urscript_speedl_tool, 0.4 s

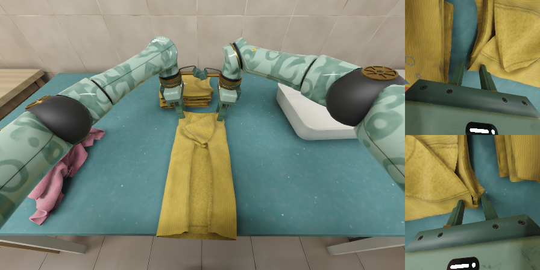R 64 392 450, -14 99 0, 0 0 100, 39. L -77 389 458, 15 99 1, 1 1 -100, 33. Base. Head 0 49. Camera 416, 0 75 66, 100 0 0

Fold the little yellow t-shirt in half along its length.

speedl(in_tool([0.001, -0.006, 0.000, 0.00, 0.00, 0.00]), a=5) # right
rq_move(233) # right
speedl(in_tool([0.000, 0.007, 0.002, 0.00, 0.00, 0.00]), a=5) # left
rq_move(233) # left
set_base([0.000, 0.000, 0.000])
set_head([0.00, 0.00])
